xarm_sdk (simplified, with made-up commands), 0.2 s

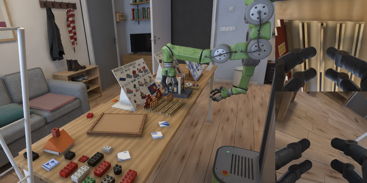R 322 -363 636, 88 -22 -42, 5 -84 55, 29, tips 18 -23 147, 18 22 147, -18 22 147, -18 -22 147. L 536 181 863, 0 0 -100, -99 11 0, 14, tips 19 15 147, 18 -15 146, -18 -15 147, -18 15 146. Base. Camera 130 1302 1278, 47 -81 -34, -87 -48 -7
right.set_servo_cartesian([321.7, -363.5, 635.9, 127.5, -46.5, 46.9])
right.set_gripper_position(198)
right.move_thumb(18.4, -23.0, 146.5)
right.move_index(18.4, 22.4, 146.6)
right.move_middle(-18.4, 22.4, 146.6)
right.move_ring(-18.4, -22.5, 146.6)
left.set_servo_cartesian([535.7, 181.3, 863.5, -179.9, 0.3, -96.3])
left.set_gripper_position(92)
left.move_thumb(18.6, 14.7, 147.0)
left.move_index(18.4, -14.9, 146.3)
left.move_middle(-18.4, -14.5, 146.6)
left.move_ring(-18.4, 14.8, 146.2)
base.move(0.0, 0.0, 0.0)

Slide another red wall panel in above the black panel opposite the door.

right.set_servo_cartesian([321.6, -363.5, 635.9, 127.5, -46.5, 46.9])
right.set_gripper_position(201)
right.move_thumb(18.4, -22.9, 146.6)
right.move_index(18.4, 22.7, 146.7)
right.move_middle(-18.4, 22.7, 146.7)
right.move_ring(-18.4, -22.8, 146.7)
left.set_servo_cartesian([535.8, 181.5, 848.7, -180.0, 0.3, -95.9])
left.set_gripper_position(95)
left.move_thumb(18.6, 15.0, 147.0)
left.move_index(18.4, -15.6, 146.9)
left.move_ring(-18.4, 15.1, 146.2)
